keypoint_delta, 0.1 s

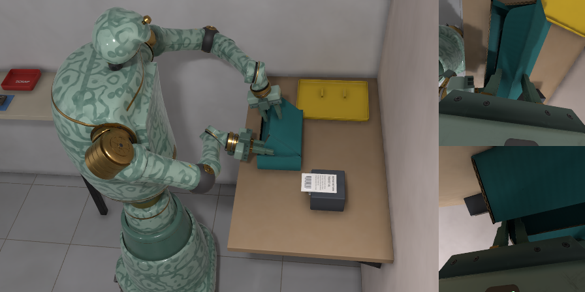R 46 1326 1161, 97 20 -16, 17 -3 99, 14. L 62 1264 1260, 26 96 -4, 96 -26 -12, 42. Base. Camera 1424, -8 74 67, 99 10 0

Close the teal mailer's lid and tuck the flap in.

R497500500501500500501500500 L501501500495501500503499499 B500500500
